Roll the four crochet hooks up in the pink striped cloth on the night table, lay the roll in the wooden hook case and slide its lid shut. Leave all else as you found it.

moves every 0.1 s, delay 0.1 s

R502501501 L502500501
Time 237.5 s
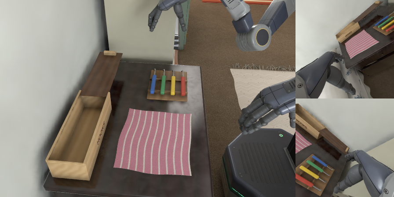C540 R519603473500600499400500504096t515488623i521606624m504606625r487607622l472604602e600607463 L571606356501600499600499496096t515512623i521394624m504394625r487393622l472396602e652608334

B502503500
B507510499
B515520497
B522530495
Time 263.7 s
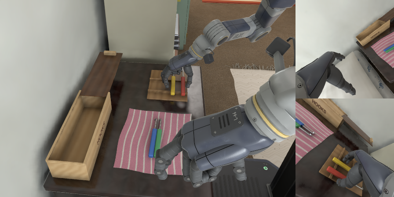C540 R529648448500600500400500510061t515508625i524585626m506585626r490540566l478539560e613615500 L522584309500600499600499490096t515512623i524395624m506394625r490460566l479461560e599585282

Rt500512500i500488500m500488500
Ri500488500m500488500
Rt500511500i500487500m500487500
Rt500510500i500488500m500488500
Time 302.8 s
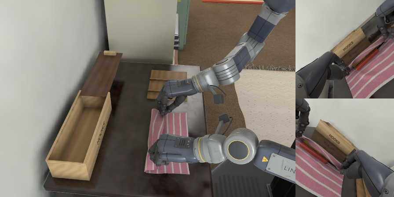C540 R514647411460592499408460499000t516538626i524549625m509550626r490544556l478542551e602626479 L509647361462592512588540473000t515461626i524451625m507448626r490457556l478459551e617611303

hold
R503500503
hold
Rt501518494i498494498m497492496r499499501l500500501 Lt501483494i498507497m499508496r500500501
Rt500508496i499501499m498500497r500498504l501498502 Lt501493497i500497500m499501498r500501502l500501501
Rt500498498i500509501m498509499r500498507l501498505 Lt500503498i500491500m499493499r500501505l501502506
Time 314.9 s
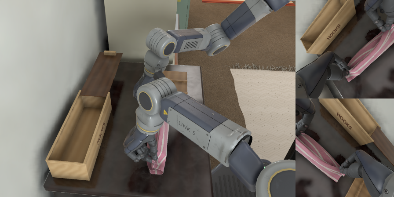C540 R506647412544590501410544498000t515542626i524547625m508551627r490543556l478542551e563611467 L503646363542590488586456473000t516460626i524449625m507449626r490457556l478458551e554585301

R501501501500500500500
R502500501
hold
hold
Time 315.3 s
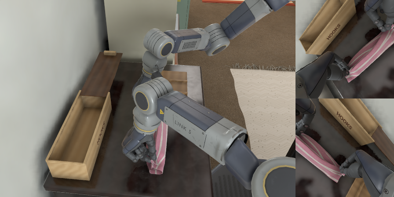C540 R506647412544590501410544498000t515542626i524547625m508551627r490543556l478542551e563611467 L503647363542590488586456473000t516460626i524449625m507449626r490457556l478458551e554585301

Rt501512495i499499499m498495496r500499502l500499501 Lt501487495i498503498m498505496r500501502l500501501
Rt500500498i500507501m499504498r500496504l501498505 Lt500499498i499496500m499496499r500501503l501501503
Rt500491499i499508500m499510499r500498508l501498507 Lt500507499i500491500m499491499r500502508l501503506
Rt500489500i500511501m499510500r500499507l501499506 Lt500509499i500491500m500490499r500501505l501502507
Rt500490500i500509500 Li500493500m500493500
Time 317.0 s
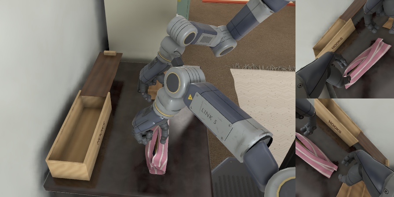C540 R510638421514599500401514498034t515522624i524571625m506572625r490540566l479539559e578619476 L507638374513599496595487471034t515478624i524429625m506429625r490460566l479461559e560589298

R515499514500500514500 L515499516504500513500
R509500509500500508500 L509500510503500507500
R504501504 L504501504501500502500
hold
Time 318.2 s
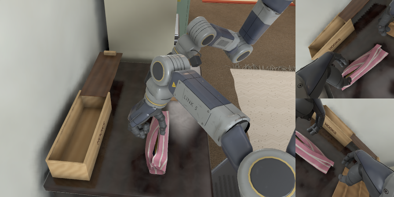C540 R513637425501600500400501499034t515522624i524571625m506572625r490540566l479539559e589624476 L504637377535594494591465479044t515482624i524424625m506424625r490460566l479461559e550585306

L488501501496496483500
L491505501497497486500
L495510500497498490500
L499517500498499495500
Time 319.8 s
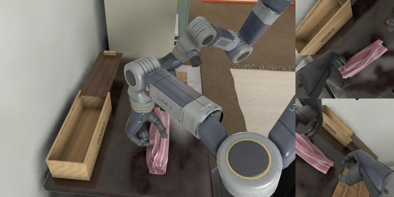C540 R513637425501600500400501499034t515522624i524571625m506572625r490540566l479539559e589624476 L507641376558581491580441487044t515483624i524424625m506424625r490460566l479461559e544585313

hold
hold
hold
Lt500494500i500505500m500505500
hold
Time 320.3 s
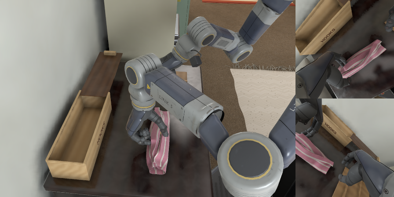C540 R513637425501600500400501499034t515522624i524571625m506572625r490540566l479539559e589624476 L507640376558581491580441487043t515482624i524424625m506424625r490460566l479461559e544584313

Lm500505500
Lt500496500i500504500m500505500
Lt500497500i500504500m500504500
Lt500497500i500504500m500505500
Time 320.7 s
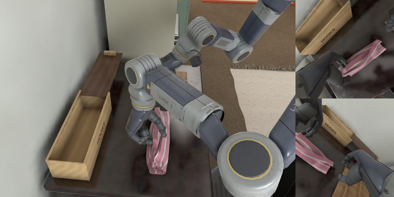C540 R513637425501600500400501499034t515522624i524571625m506572625r490540566l479539559e589624476 L507640376558581491580441487030t515476624i524430625m506431625r490460566l479461559e544584313

Lt500497500i500504500m500505500
Lt500496500i500504500m500505500
Lt500496500i500504500m500505500
Lt500496500i500504500m500505500
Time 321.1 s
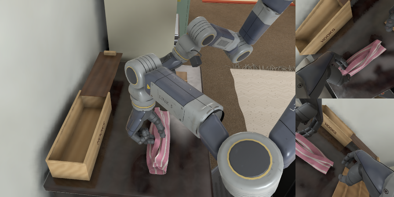C540 R513637425501600500400501499034t515522624i524571625m506572625r490540566l479539559e589624476 L507640376558581491580441487019t515471624i524436625m506438625r490460566l479461559e544584313

Lt500496500i500504500m500505500
Lt500496500i500504500m500505500
Lt499496500i500505500m500505500
Lt499496500i500505500m500505500
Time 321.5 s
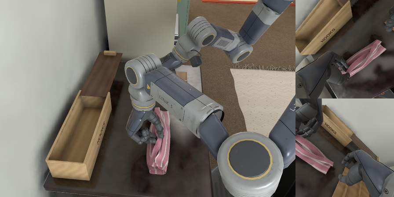C540 R513637425501600500400501499034t515522624i524571625m506572625r490540566l479539559e589624476 L507640376558581491580441487010t516467624i524440625m506443625r490460566l479461559e544584313

Lt500496500i500505500m500505500
Lt500496500i500505500m500505500
Lt500496500i500505500m500505500
Lt500496500i500505500m500505500
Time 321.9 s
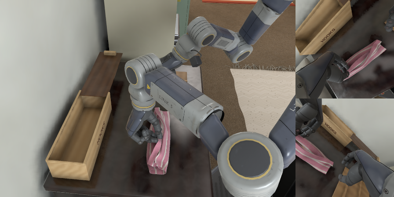C540 R513637425501600500400501499034t515522624i524571625m506572625r490540566l479539559e589624476 L507640376558581491580441487000t515462624i524446626m506449626r490460566l479461559e544584313

Lt500495500i500506499
Lt500493500
Lt500493499i499502499
Lt501490497i498504499m499506497r500500499l500500499
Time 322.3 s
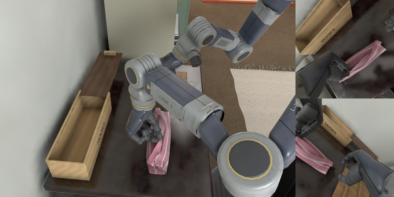C540 R513637425501600500400501499034t515522624i524571625m506572625r490540566l479539559e589624476 L507640376558581491580441487000t515462626i525451625m507450627r490460566l479461559e544584313

Lt501484494i497507497m499509495r500500497l501500498
Lt502481493i497509497m498511494l501499497
Lr500500497
Lr500500497l501500497
Lr500500497l500500498
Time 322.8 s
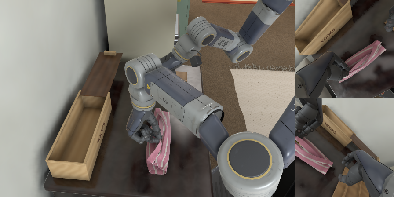C540 R513637425501600500400501499034t515522624i524571625m506572625r490540566l479539559e589624476 L507640376558581491580441487000t514457624i524451625m504456624r490460562l479460556e544584313

Lm501504498r500500497l500500498
L501501501r500499497l500500498
Ll500499498
L500502502m501504497r500499498l500499498
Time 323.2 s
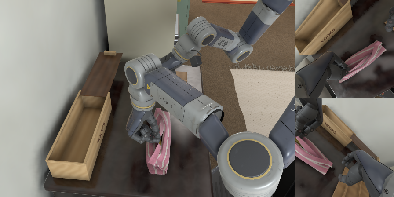C540 R513637425501600500400501499034t515522624i524571625m506572625r490540566l479539559e589624476 L507640376558581491580441487000t514456624i524450626m504456624r490459558l479460553e544585313

L499502502
L499502501r499499499l500499499
L499502501t502488495r499499499l500499499
L499502501
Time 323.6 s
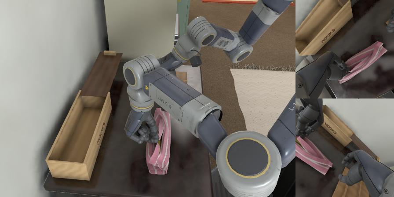C540 R513637425501600500400501499034t515522624i524571625m506572625r490540566l479539559e589624476 L506641376558581491580441487000t515455624i524450626m505455625r490458557l478459552e544585314

L500502501r500499499
L500502502
L499502502
hold
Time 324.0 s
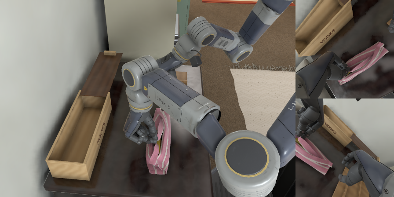C540 R513637425501600500400501499034t515522624i524571625m506572625r490540566l479539559e589624476 L505642376558581491580441487000t515455624i524451625m505455624r490458556l478459551e543585314

hold
Lr500499500
hold
hold
L498495501501502504500
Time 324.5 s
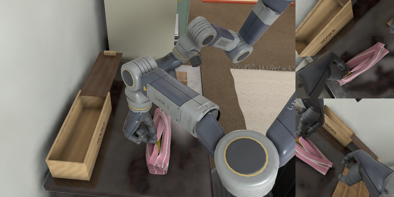C540 R513637425501600500400501499034t515522624i524571625m506572625r490540566l479539559e589624476 L505642376558581491580441487000t515455624i524451625m505455624r490457556l478459551e543585314

L495490502502503508500e501495494
L494489502502503510500
L492492502501503510500
L490496503502502510500
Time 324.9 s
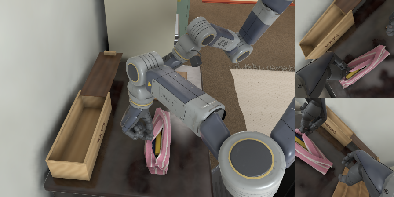C540 R513637425501600500400501499034t515522624i524571625m506572625r490540566l479539559e589624476 L501638377547588491586452482000t515455624i524450626m505455625r490457556l478459551e544583312

L489499503502500509500
L489501503502500508500
L490501503501500507500
L495501502501500505500
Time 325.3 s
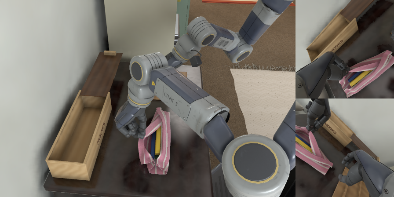C540 R513637425501600500400501499034t515522624i524571625m506572625r490540566l479539559e589624476 L495638378536593493591464480000t515455624i524450626m505455624r490457556l478459551e545584311

hold
hold
hold
hold
L496502502500501503500
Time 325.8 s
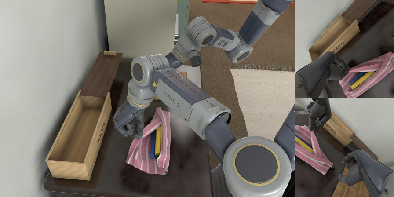C540 R513637425501600500400501499034t515522624i524571625m506572625r490540566l479539559e589624476 L494639378534594493592466480000t515455624i524450626m505455624r490457556l478459551e545584311

L491504503501502507500
L490505504502502508500
L490506504502502509500e504505498
L491508504502501509500e505505497
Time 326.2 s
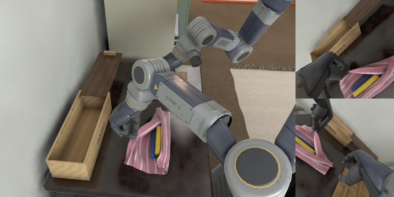C540 R513637425501600500400501499034t515522624i524571625m506572625r490540566l479539559e589624476 L489641379523597495594476477000t515455624i524450626m505455625r490457556l478459551e546586310

L492509503502500509500
L493510503502500509500
L494509503502500508500
L497505502
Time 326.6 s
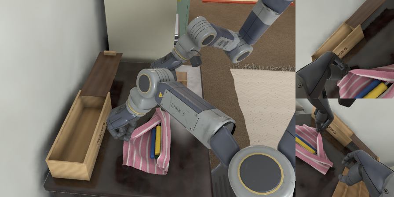C540 R513637425501600500400501499034t515522624i524571625m506572625r490540566l479539559e589624476 L485645380510599498597489476000t515455624i524450626m505455625r490457556l478459551e549589309

hold
L501501502500500501500
hold
L502500501
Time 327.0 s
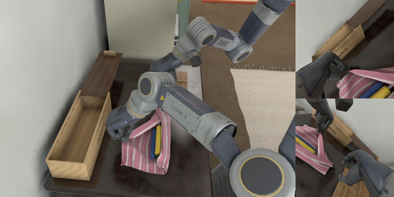C540 R513637425501600500400501499034t515522624i524571625m506572625r490540566l479539559e589624476 L484645380509600498597491476000t515455624i524450626m505455625r490457556l478459551e550590309

hold
R502501501499500501500 L501500500500500499500
R501501498497503506500 L501500501498500493500
R501501495495506511500 L501499501497500488500
R501501493493507514500 L502498501496500485500
